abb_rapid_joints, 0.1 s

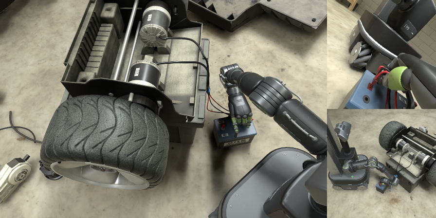R joints 110 -8 -25 72 -146 105 5, 365 -174 136, -37 9 -92, -79 49 37, 0, tips 17 54 110, 19 67 113, 6 50 62, -12 48 56, -37 112 79. Torso joints 26. Camera 172 295 1119, 42 -23 -88, -63 -77 -10
MoveAbsJ [110.1,-8.4,-24.7,72.1,-145.8,105.3,4.9], vmax, fine, tool0;
g_MoveTo 0.0;
Set_thumb [16.9,53.6,109.9];
Set_index [18.6,66.6,112.8];
Set_middle [6.2,49.9,62.1];
Set_ring [-11.7,47.8,56.4];
Set_little [-37.4,111.6,79.2];
Set_torso [26.1];

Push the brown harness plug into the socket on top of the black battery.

MoveAbsJ [109.7,-8.3,-24.7,71.8,-145.8,105.2,5.0], vmax, fine, tool0;
Set_thumb [16.9,56.3,108.6];
Set_index [18.8,64.5,112.5];
Set_middle [6.4,49.9,62.6];
Set_ring [-11.7,47.8,56.5];
Set_little [-37.3,111.7,79.3];
